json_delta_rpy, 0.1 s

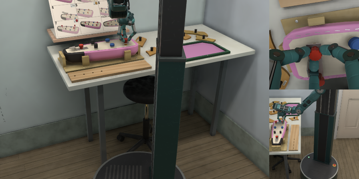R 91 -455 921, 0 0 -100, 97 -23 0, 19, tips 0 -17 150, 18 10 152, -14 8 152. Base. Camera 8 1238 1549, 2 -87 -49, -100 -2 1

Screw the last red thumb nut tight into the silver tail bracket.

{"arm": {"position": {"x": 0.4, "y": 0.1, "z": 0.3}, "grip": 0.14}}
